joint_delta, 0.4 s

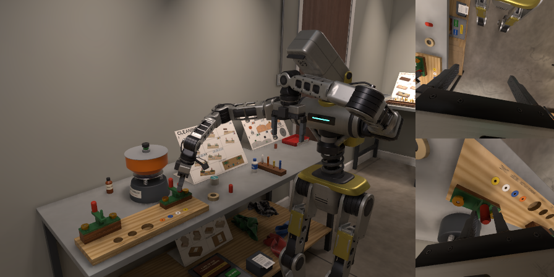R joints 73 63 -87 87 66 -72 74, 504 -428 122, 21 -21 -95, 71 70 0, 33. L joints 116 9 -80 106 -61 95 -79, 276 -37 391, 0 0 -100, 0 100 0, 110. Torso joints 475. Base. Camera 1275 656 773, -62 -72 -31, -75 66 -3

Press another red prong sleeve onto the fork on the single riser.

R506451531347660436351500
